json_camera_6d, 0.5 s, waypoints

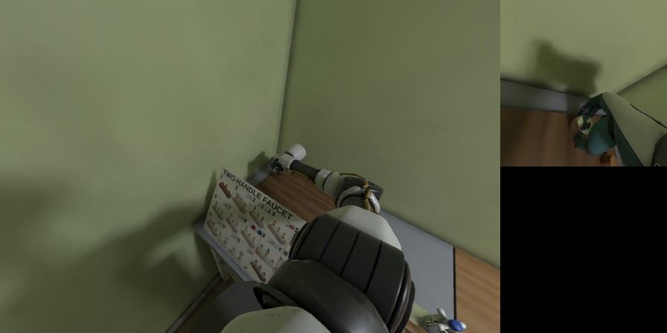R 147 24 927, 0 74 68, -34 -64 69, 31, tips 15 23 124, 24 69 125, 6 69 125, -10 40 60, -21 40 55. Base. Head -48 42. Camera 689, 0 -74 -67
{"arm": {"position": [0.147, 0.024, 0.927], "rotation": [-0.939, 0.233, -0.252, -0.343, -0.637, 0.691], "gripper": 0.031, "thumb": [0.015, 0.023, 0.124], "index": [0.024, 0.069, 0.125], "middle": [0.006, 0.069, 0.125], "ring": [-0.010, 0.040, 0.060], "little": [-0.021, 0.040, 0.055]}, "base": [0.000, 0.000, 0.000], "head": [-0.837, 0.733]}

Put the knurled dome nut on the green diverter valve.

{"arm": {"position": [0.103, 0.015, 0.881], "rotation": [-0.595, 0.544, -0.592, -0.804, -0.402, 0.439], "gripper": 0.016, "thumb": [0.016, 0.032, 0.123], "index": [0.023, 0.065, 0.124], "middle": [0.006, 0.064, 0.124], "ring": [-0.010, 0.041, 0.057], "little": [-0.021, 0.041, 0.051]}, "base": [0.000, 0.000, 0.000], "head": [-0.835, 0.733]}
